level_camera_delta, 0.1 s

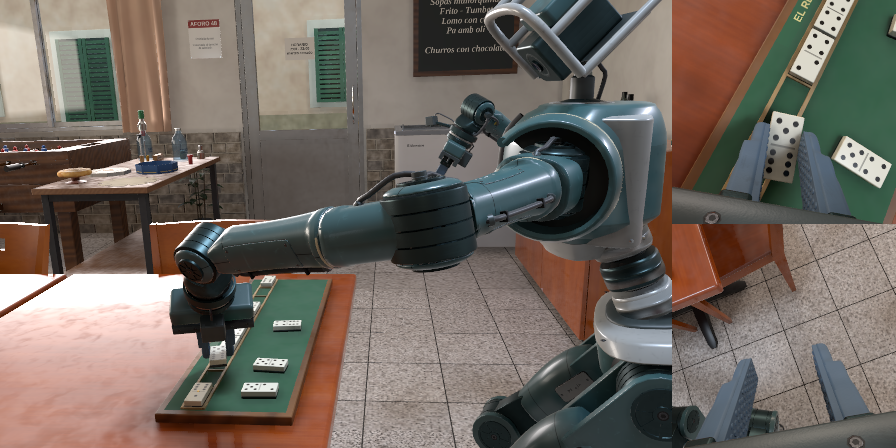R 230 241 1373, -48 87 12, 24 0 97, 44. L -191 377 791, -10 86 50, 98 1 18, 24. Base. Camera 1187, -1 23 97, 100 3 0

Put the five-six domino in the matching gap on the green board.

R500500500 L491505477499523500490
